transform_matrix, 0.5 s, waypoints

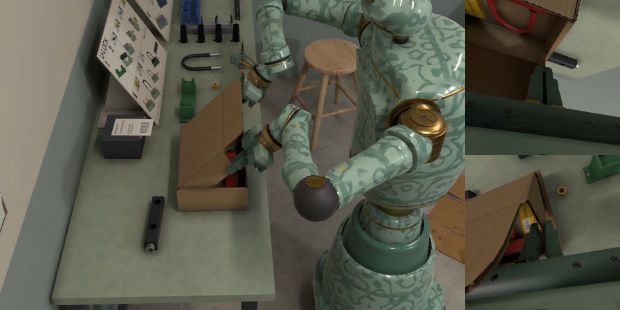R 498 -97 999, 62 1 -79, -7 -99 -7, 10. L 497 139 994, 72 0 -69, -6 100 -7, 2. Base. Camera 503 1275 2058, -1 -74 -67, -100 2 -1
right matrix: 0.782 -0.074 0.619 0.498 -0.104 -0.995 0.012 -0.097 0.614 -0.074 -0.786 0.999; gripper: 0.010
left matrix: -0.686 -0.060 0.725 0.497 -0.091 0.996 -0.003 0.139 -0.721 -0.068 -0.689 0.994; gripper: 0.002
base: 0.000 0.000 0.000

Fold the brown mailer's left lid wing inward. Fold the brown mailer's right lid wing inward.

right matrix: 0.789 -0.079 0.609 0.491 -0.108 -0.994 0.010 -0.100 0.604 -0.074 -0.793 1.007; gripper: 0.026
left matrix: -0.698 -0.061 0.713 0.496 -0.098 0.995 -0.011 0.139 -0.709 -0.077 -0.701 0.992; gripper: 0.000
